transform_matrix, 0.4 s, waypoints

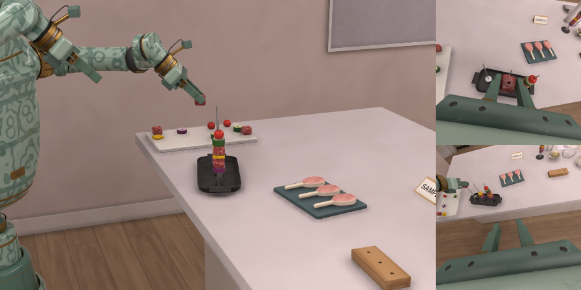R 525 -126 391, 48 52 -70, 74 -68 1, 34. L 591 296 244, 63 32 -71, 45 -89 -1, 31. Base. Camera 1446 -1416 734, -40 86 -32, 91 42 -1
right matrix: 0.474 0.737 0.482 0.525 0.522 -0.676 0.520 -0.126 0.709 0.005 -0.705 0.391; gripper: 0.034
left matrix: 0.637 0.447 0.628 0.591 0.313 -0.895 0.319 0.296 0.705 -0.006 -0.710 0.244; gripper: 0.031
base: 0.000 0.000 0.000

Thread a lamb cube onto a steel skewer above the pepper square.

right matrix: 0.473 0.737 0.482 0.525 0.522 -0.675 0.521 -0.125 0.710 0.005 -0.705 0.391
left matrix: 0.632 0.443 0.636 0.596 0.310 -0.897 0.316 0.288 0.710 -0.003 -0.704 0.243; gripper: 0.030
